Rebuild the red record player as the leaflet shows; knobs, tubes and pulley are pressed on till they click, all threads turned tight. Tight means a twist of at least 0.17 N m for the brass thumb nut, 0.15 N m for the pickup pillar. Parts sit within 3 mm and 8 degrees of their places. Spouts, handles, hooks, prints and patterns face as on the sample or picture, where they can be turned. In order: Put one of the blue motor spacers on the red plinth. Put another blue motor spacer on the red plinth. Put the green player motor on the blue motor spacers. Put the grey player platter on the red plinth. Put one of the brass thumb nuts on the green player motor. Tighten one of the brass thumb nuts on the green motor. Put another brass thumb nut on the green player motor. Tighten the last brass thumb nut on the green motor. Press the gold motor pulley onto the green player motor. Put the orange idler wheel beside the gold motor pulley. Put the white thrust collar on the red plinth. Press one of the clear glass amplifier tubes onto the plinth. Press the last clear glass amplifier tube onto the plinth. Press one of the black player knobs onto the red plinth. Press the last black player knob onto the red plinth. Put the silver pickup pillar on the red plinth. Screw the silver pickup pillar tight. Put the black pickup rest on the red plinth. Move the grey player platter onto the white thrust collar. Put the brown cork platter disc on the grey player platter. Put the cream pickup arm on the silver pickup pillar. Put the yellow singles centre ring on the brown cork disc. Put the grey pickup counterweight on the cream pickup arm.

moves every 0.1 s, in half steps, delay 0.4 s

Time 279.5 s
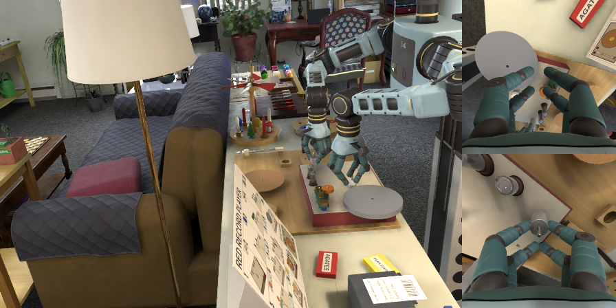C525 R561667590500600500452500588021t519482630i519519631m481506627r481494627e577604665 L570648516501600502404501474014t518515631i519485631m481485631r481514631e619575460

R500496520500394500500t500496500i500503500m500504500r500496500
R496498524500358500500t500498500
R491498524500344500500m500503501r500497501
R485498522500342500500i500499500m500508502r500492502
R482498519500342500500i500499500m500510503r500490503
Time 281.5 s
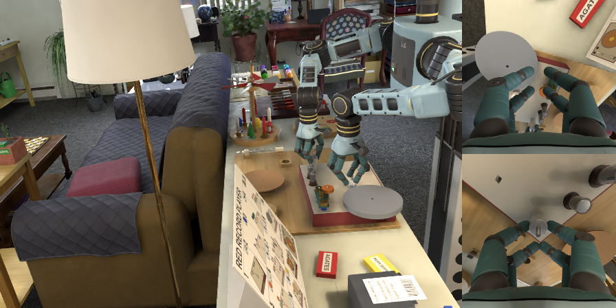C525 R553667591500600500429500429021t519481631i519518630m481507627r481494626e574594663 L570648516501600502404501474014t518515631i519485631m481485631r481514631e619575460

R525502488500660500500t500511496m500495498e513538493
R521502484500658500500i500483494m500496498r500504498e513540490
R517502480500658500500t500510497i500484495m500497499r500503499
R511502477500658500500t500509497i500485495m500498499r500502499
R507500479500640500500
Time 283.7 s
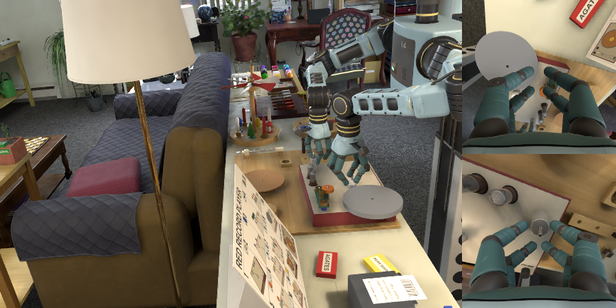C525 R561666590500600500457500590031t518477631i519524631m481512628r481488628e577604664 L570648516501600502404501474014t518515631i519485631m481485631r481514631e619575460

R476498499500340500500t500503500i500496500m500498501r500502501
R477498495500340500500t500505500i500495500m500496501r500504501
R480498489500344500500i500495500r500505500
R487502490499382499500t500501499i500498499m500498499r500502499
R494504494t500506498i500491497m500491497r500509497
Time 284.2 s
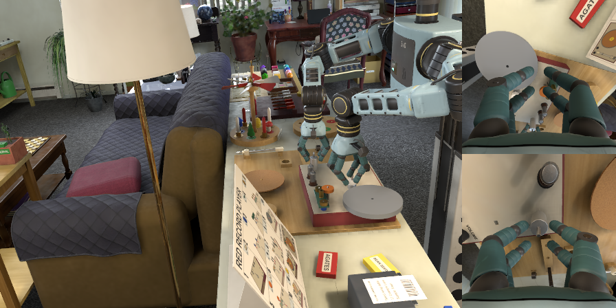C525 R557666593500600500400500502030t518477631i519523631m481522630r481478631e575597665 L570648516501600502404501474014t518515631i519485631m481485631r481514631e619575460

R503504503500510500500t500511496i500484494m500485494r500515494
R512502511499580501500t500512496i500482493m500484493r500516493
R519502515499628501500t500514495i500481492m500487494r500513494
R523502514500650500500i500481493m500492497r500507497
R526502508500658500500
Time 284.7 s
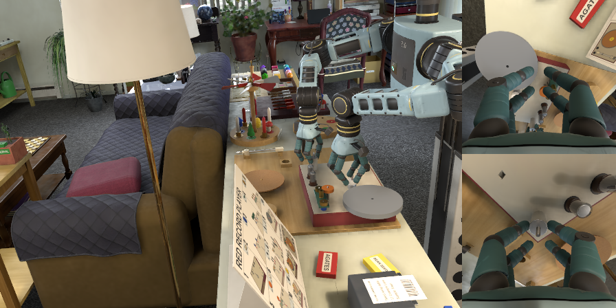C525 R553667591500600500439501421024t519480631i519519631m481517630r481484630e573593662 L570648516501600502404501474014t518515631i519485631m481485631r481514631e619575460

R528500502501660499500t500513496
R528502497500660500500
R525500491500658500500
R524502487500658500500t500512497i500481493m500495498r500506498e511538491
R519500483501658499500t500511497i500482494m500496498r500505498e511540486
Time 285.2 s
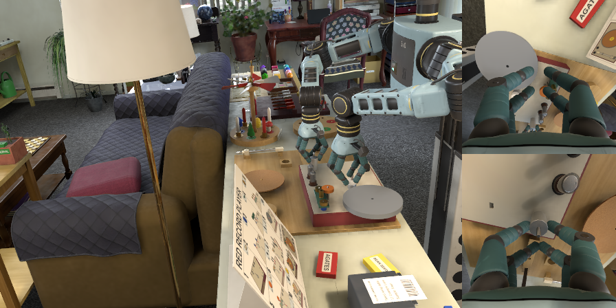C525 R556667592500600500404500474021t518481630i519518630m481506627r481494626e575596665 L570648516501600502404501474014t518515631i519485631m481485631r481514631e619575460

R515502478501660499500t500510497i500483494m500497498r500504498
R509502476501656499500t500508497i500486495m500498499r500503499
R507500481500620500500t500503499i500494498m500499499r500501499
R504498490500568500500t500499500i500501500m500501500r500499500
R503496503500488500500t500497500i500502500m500502500r500497500
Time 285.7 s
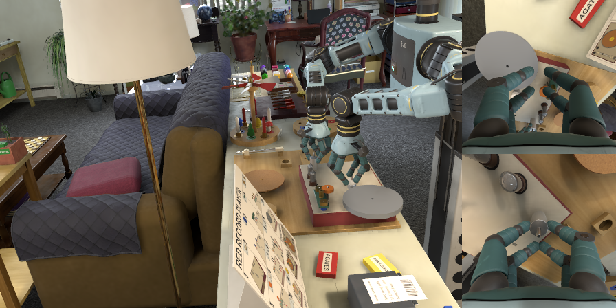C525 R561667591500600500443500582021t518481631i519519631m481506627r481494627e577603665 L570648516501600502404501474014t518515631i519485631m481485631r481514631e619575460

R503496514500420500500t500495500i500504500m500504500r500495500
R499498521500372500500
R493498524500350500500t500499500
R488500524500344500500i500499500m500508502r500492502
R483500520499342499500i500499500m500510503r500491503
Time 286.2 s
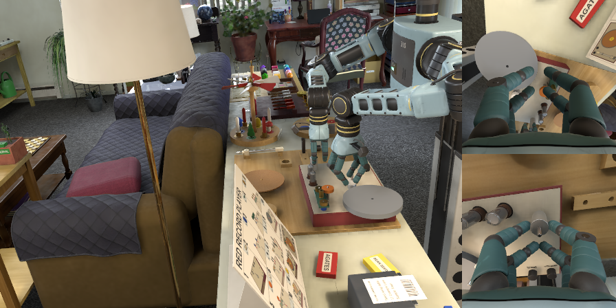C525 R561667587500600500510500600025t518480631i519521631m481508627r481492627e578607662 L570648516501600502404501474014t518515631i519485631m481485631r481514631e619575460

R479498516499342499500m500510503r500491503
R479498510499340499500m500507502r500494502
R477498506500340500500t500499500r500496501
R476500499499340501500t500503500i500497500m500498501r500502501
R477498495499342501500t500504501i500495500m500496501
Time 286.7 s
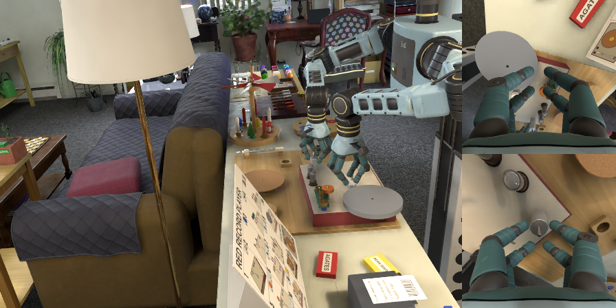C525 R560667592500600501423500563030t518477631i519523631m481516629r481484629e577601665 L570648516501600502404501474014t518515631i519485631m481485631r481514631e619575460

R480500489500344500500i500495500r500504500
R487500490500382500500t501500500i500499500m500499500r500501500
R494504494t500505498i500493498m500493498r500507498
R503502503500510500500t500510496i500486494m500486494r500514495
R512502511500580500500t500513495i500481492m500482492r500517493
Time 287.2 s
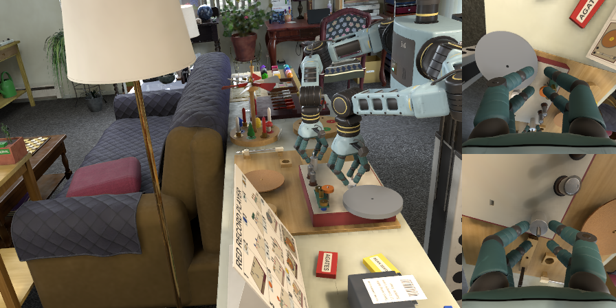C525 R555667592500600500409500458026t518479631i519521631m481520631r481480631e574595664 L570648516501600502404501474014t518515631i519485631m481485631r481514631e619575460

R519500515500628500500m500487494
R523500514500650500500t500513496i500481493m500492497r500509497
R526500508500656500500
R528500502500660500500r500507497
R528500497500660500500e513534504
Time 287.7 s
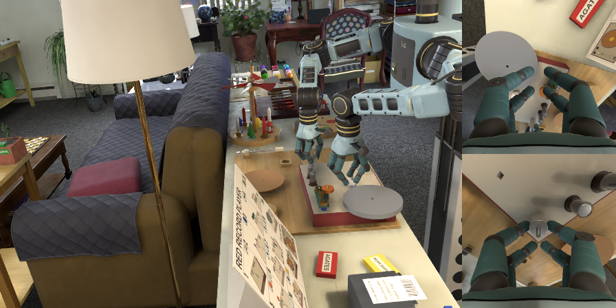C525 R554667591500600500429500429021t518481630i519518630m481507627r481492627e574594663 L570648516501600502404501474014t518515631i519485631m481485631r481514631e619575460

R525500491500660500500t500511497i500483494m500496498r500504498e513538498
R522500485500658500500t500509497i500484495m500497499r500502499
R519500483500658500500t500508497i500486495m500498499r500501499
R515500478500658500500t500508498i500487496m500499500r500501500
R509500476500656500500t500507498i500487496m500501500r500501500
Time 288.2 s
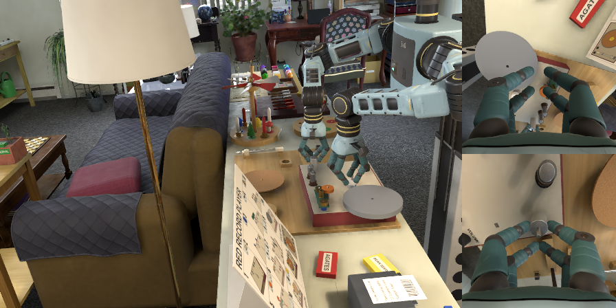C525 R558667592500600500404500529021t518481630i519519631m481506627r481494627e576599666 L570648516501600502404501474014t518515631i519485631m481485631r481514631e619575460

R505500483500620500500r500501500
R503500489500572500500t500506498i500488496r500499500
hold
hold
Rr500501499
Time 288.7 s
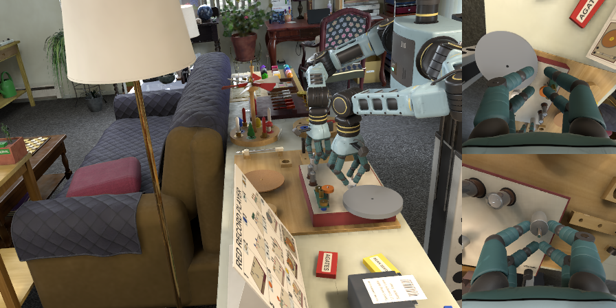C525 R561667589500600500472500596022t518481631i519519631m481507627r481493628e578606663 L570648516501600502404501474014t518515631i519485631m481485631r481514631e619575460

Rt500507498i500486496m500498500r500502499
Rt500504499i500492498m500499500r500501500
R503498500t500501500i500499500m500500499r500500501
R504496504500480500500t500498500i500502500m500502500r500498501
R503496511500434500500t500496500i500504500m500505500r500495500
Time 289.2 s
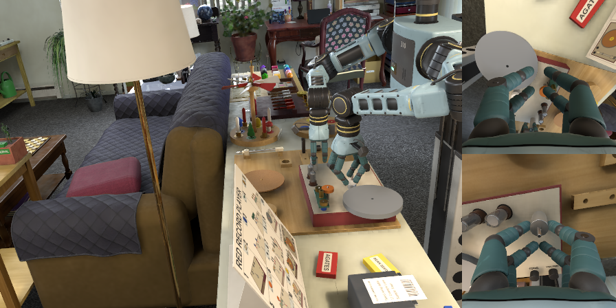C525 R561667587500600500515500599022t518481631i519519631m481508627r481492628e579608662 L570648517501600502404501474014t518515631i519485631m481485631r481514631e619575460

R500496520500388500500t500496500r500495500
R495498526500358500500t500498500
R491498524500346500500i500500499m500507502r500493501
R486500523500342500500m500509503r500492502
R482500519499342499500m500509503r500492502
R479500513499342499500m500507502r500494502
R476498508500342500500r500496501
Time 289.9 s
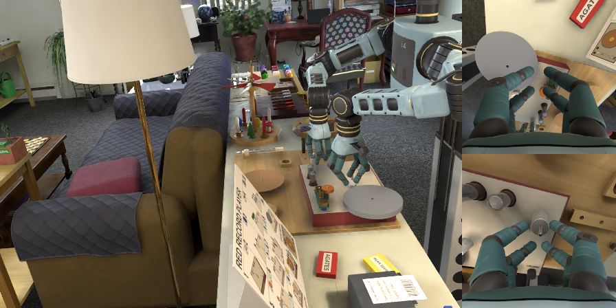C525 R561667589500600500477500597030t518477631i519524631m481511627r481488628e577604664 L570648516501600502404501474014t518515631i519485631m481485631r481514631e619575460

R476498502500340500500i500500501
R477498498500340500500t500505500i500496500m500496500r500504500
R480498492500340500500
R483500489500360500500i500495500
R490502493500406500500t500501500i500498500r500501500
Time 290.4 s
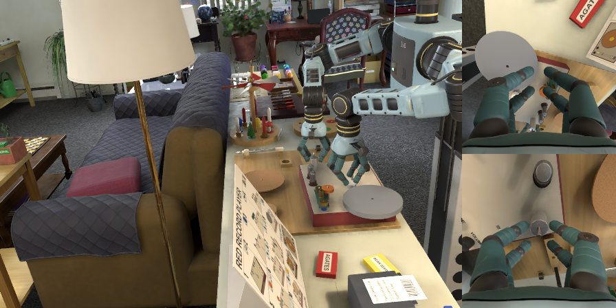C525 R557667593500600500401500513030t518477631i519523631m481522631r481479631e576598666 L570648516501600502404501474014t518515631i519485631m481485631r481514631e619575460

R496504499500470500500t500506497i500491497m500492497r500507497
R507502507500548500500t500511495i500484494m500485494r500514494
R514502514499606501500t500513495i500482493m500484493r500516493
R520500514499642501500t500513496i500482493m500488495r500512495
R524500509500654500500m500494498r500506498
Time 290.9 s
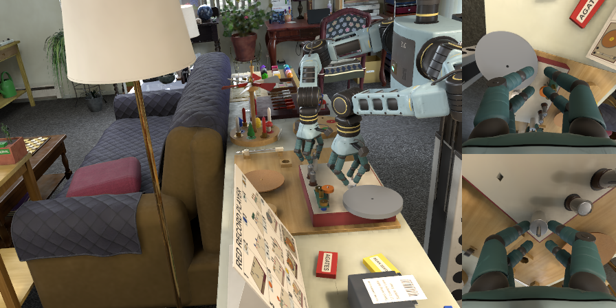C525 R553667591500600501437500423024t518480631i519520631m481518631r481482631e573594662 L570648516501600502404501474014t518515631i519485631m481485631r481514631e619575460

R526500505500658500500
R528500499500660500500
R527500495500660500500e513536501
R525500488500660500500
R521500484500658500500
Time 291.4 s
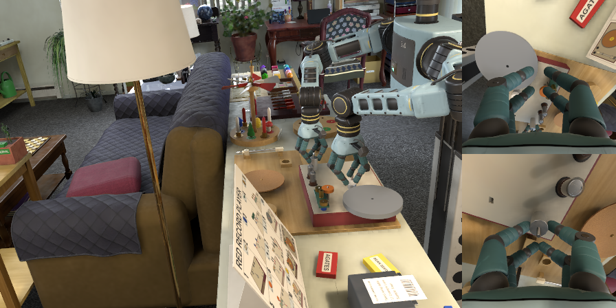C525 R556667593500600500403500474021t518481630i519519630m481506626r481494626e575596665 L570648516501600502404501474014t518515631i519485631m481485631r481514631e619575460

R517500480500658500500
R511502477500658500500
R507500479500640500500
R503500486500596500500
hold
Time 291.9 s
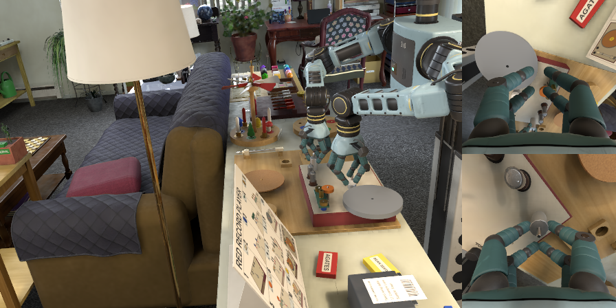C525 R560667591500600500434500575021t518482630i519519630m481506627r481493626e577602665 L570648516501600502404501474014t518515631i519485631m481485631r481514631e619575460

hold
R503500500t501511496i500482493m500496498
hold
Rt500509497i500485494m500497498r500504498
Rt500504499i500493498m500499499r500502499
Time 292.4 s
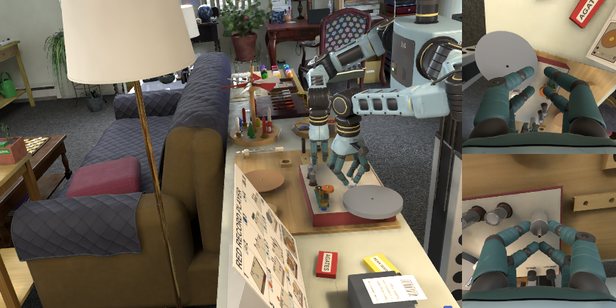C525 R561667588500600500510500599021t518482630i519519630m481506627r481493626e578608662 L570648516501600502404501474014t518515631i519485631m481485631r481514631e619575460

R503496503500496500500t499499500i500501500m500501500r500499500
R503496508500460500500t500497500i500502500m500502500r500497500
R502496516500412500500t500496500i500503500m500503500r500496500
R498496523500370500500t500497500
R493498524500350500500t500499500
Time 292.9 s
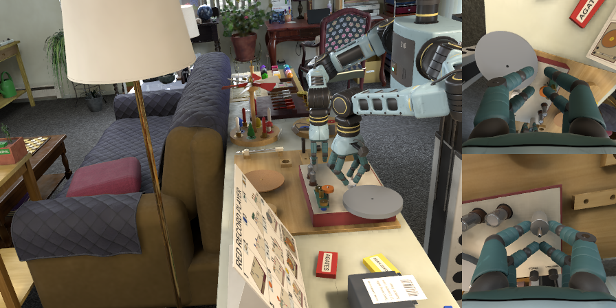C525 R561667587500600500514500599022t519482630i519520631m481507627r481493626e578608662 L570648516501600502404501474014t518515631i519485631m481485631r481514631e619575460

R488498524500344500500i500499500m500508502r500493502
R485500522500342500500t500500501i500499500m500510503r500491503
R479498516499342499500m500511503r500490503
R479498510499342499500t500499501m500508503r500493503
R476498505500342500500t500499500i500501501r500495502
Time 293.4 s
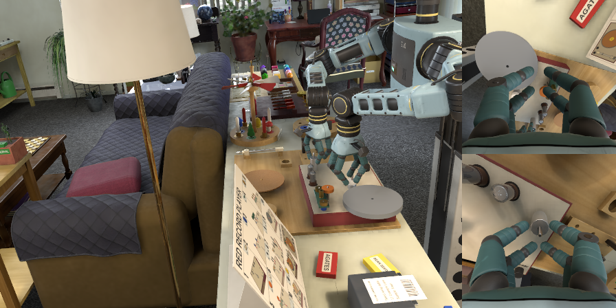C525 R561667590500600500457500590030t518478630i519523631m481510627r481490627e577604664 L570648516501600502404501474014t518515631i519485631m481485631r481514631e619575460

R477500500500342500500t500504500i500497500m500499501r500501501
R479498493500340500500t500506499i500496500m500496500r500504500
R480498489500344500500t500505500i500495500m500495500r500504500
R486500489500380500500t500502499i500497499m500497499
R491502495500432500500t500507498i500490497m500492497r500508497
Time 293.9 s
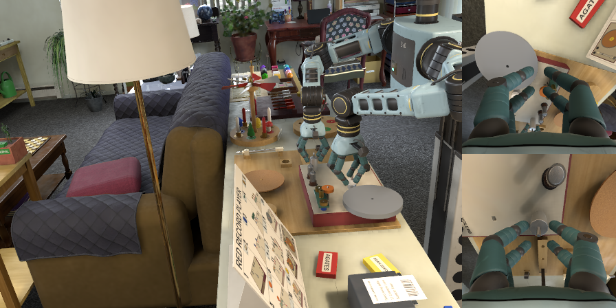C525 R556667593500600500400500491030t518477631i519523631m481522631r481479631e575597665 L570648516501600502404501474014t518515631i519485631m481485631r481514631e619575460

R501504504500510500500t500512495i500484493m500485494r500515494
R510502513499580501500t500513495i500482493m500485494r500515493
R519502515499630501500t500515495i500482493m500488495r500512495
R523500514499652501500
R524500509500660500500m500494498r500506498
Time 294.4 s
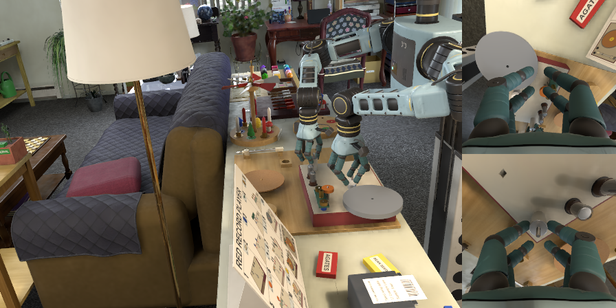C525 R553667591500600501441501420022t519480631i519519631m481514629r481486629e573593662 L570648516501600502404501474014t518515631i519485631m481485631r481514631e619575460

R527500504500660500500t500513496
R527500498500660500500
R525500491500660500500t500512496i500483494m500496498r500504498e513536498
R521500487500660500500t501511497i500484495m500498499r500502499e513540493
R519500483500660500500t501510497i500486495m500499499r500501500
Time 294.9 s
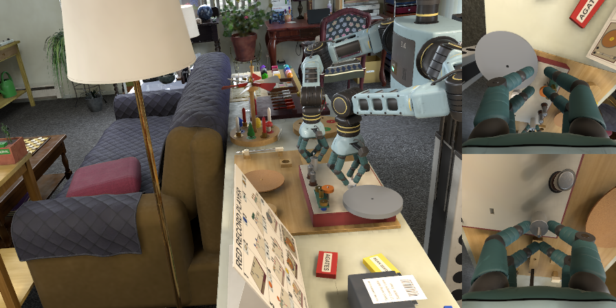C525 R556667592500600500401500484021t518482631i519519630m481506626r481494626e575596665 L570648516501600502404501474014t518515631i519485631m481485631r481514631e619575460

R515500481500660500500t501509497
R511500480500656500500t501508497i500487496m500501500r500499500
R510500484500620500500t501507498i500488497
R507500490500572500500m500501501r500499501
Ri500486496m500499500r500501500
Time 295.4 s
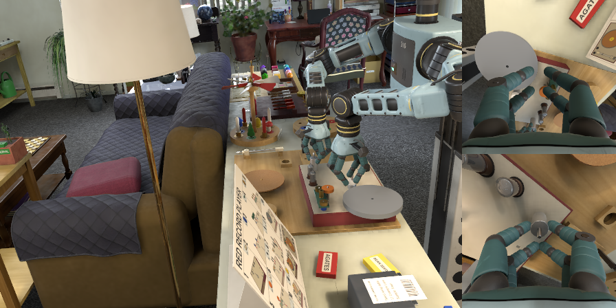C525 R560667590500600500442500582021t518482631i519519631m481507627r481493627e577603665 L570648516501600502404501474014t518515631i519485631m481485631r481514631e619575460

Ri500486495m500499500r500501500
Ri500488496m500501500r500499500
hold
Rt500504499i500493498m500501500
R500498503t500501500i500499500m500499500r500501500
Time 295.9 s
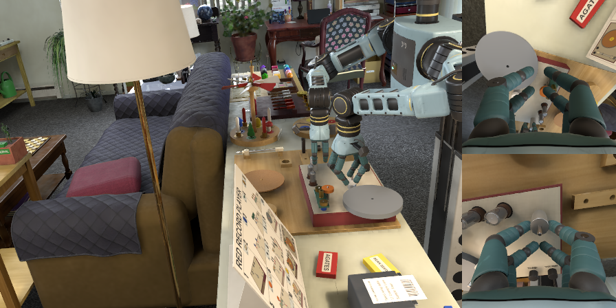C525 R562667587500600500514500599022t518482631i519520631m481508627r481492628e579608662 L570648516501600502404501474014t518515631i519485631m481485631r481514631e619575460

Rt500498500i500502500m500501500r500499500
R500496503t500496500i500503500m500503500r500497500
R501496504500484500500t500496500i500504500m500505501r500495501
R503496511500440500500
R502498518500396500500i500501500m500508502r500492502
R498498523500366500500i500499499m500509502r500491502
R493498521500372500500m500509502r500491502
R495498514499412499500i500499500
